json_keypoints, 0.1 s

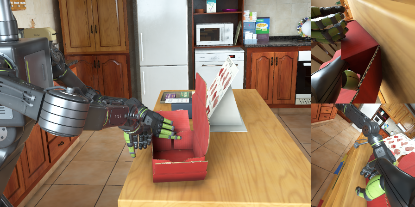R 398 19 52, 2 19 -98, 16 97 19, 34, tips 15 22 124, 21 72 126, 4 72 125, -12 72 122, -27 74 109. L 544 126 57, 93 4 -37, -4 100 0, 0, tips 16 -40 124, 17 -52 126, 6 -45 63, -10 -43 56, -22 -42 51. Base. Camera 545 -1081 518, -6 96 -27, 100 5 -4
{"right": {"points": [395.1, -3.7, 170.0, 393.1, -7.6, 47.0, 402.1, 45.0, 57.2], "thumb": [15.1, 22.4, 124.1], "index": [20.7, 71.7, 125.5], "middle": [4.0, 71.8, 125.0], "ring": [-12.2, 72.1, 121.8], "little": [-26.8, 73.9, 109.0]}, "left": {"points": [432.6, 121.3, 101.4, 543.8, 136.1, 57.5, 544.6, 116.1, 57.4], "thumb": [15.6, -40.4, 124.0], "index": [16.6, -51.5, 125.6], "middle": [6.2, -44.8, 63.0], "ring": [-10.0, -43.2, 55.9], "little": [-22.1, -41.9, 50.6]}, "base": [0.0, 0.0, 0.000]}

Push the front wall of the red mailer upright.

{"right": {"points": [396.0, -3.4, 169.3, 393.7, -7.4, 46.4, 402.6, 44.9, 56.4], "thumb": [15.2, 22.3, 124.1], "index": [20.6, 71.8, 125.2], "middle": [4.1, 71.1, 125.0], "ring": [-12.2, 71.6, 121.1], "little": [-28.8, 74.1, 109.1]}, "left": {"points": [431.1, 122.4, 89.2, 543.9, 138.0, 50.1, 544.8, 118.0, 49.7], "thumb": [23.7, -73.4, 106.0], "index": [24.5, -17.6, 105.8], "middle": [6.2, -44.8, 62.9], "ring": [-10.2, -43.1, 55.8], "little": [-21.5, -41.5, 50.9]}, "base": [0.0, -0.1, 0.000]}
